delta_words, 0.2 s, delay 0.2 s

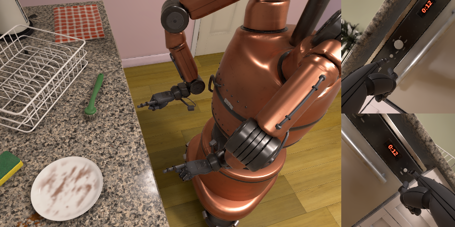R -22 853 731, -47 87 -15, -83 -50 -26, 0, tips 22 70 73, 24 123 78, 5 30 61, -8 28 56. L 92 852 430, -47 87 -15, 83 50 27, 0, tips 22 -70 73, 23 -121 81, 5 -30 61, -8 -28 57. Camera 1477, 5 76 65, 100 -7 0

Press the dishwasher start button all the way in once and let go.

R right 18 down 1 away 6 tipaway 0t500500500i499498503m500500500r500500500 L right 0t500500500i500500500m500500500r500500500
